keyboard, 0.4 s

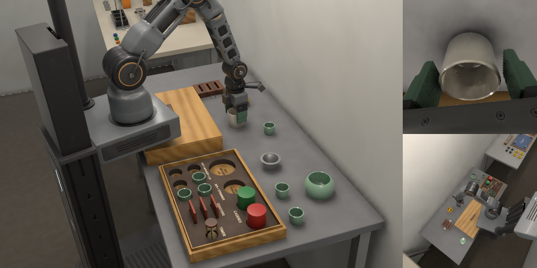R 68 877 1467, 0 100 0, 42 0 -91, 78. Base. Camera 1725, -4 55 84, 100 7 0

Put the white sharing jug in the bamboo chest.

> f1 x19
